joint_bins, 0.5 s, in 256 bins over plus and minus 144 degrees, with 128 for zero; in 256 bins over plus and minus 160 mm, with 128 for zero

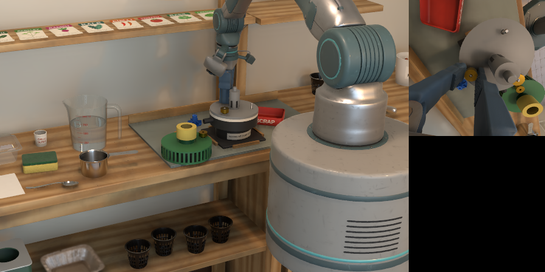R joints -13 62 74 1 43 -56, 685 149 118, 1 1 -100, -93 37 0, 23. Torso joints 326. Base. Camera -1252 515 867, 90 -14 -41, -15 -99 2

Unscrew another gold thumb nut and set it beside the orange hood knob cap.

129 128 128 128 128 73 52 128 128 128 128
